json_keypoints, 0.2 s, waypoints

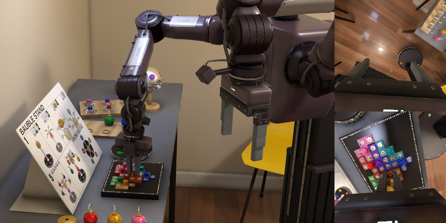R 426 -215 49, 0 0 -100, -77 64 0, 14. L 433 464 455, 0 0 -100, 0 -100 0, 110. Base. Camera 924 1308 899, -35 -86 -37, -93 36 2
{"right": {"points": [426.6, -214.5, 168.7, 439.6, -226.0, 48.7, 413.4, -203.9, 48.6]}, "left": {"points": [433.5, 464.1, 575.4, 433.2, 398.9, 455.4, 433.3, 528.9, 455.3]}, "base": [0.0, 0.0, 0.000]}

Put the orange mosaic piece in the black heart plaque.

{"right": {"points": [426.5, -214.3, 163.1, 434.3, -221.3, 43.2, 418.7, -208.2, 43.1]}, "left": {"points": [433.5, 464.1, 575.3, 433.3, 399.0, 455.3, 433.3, 529.0, 455.2]}}
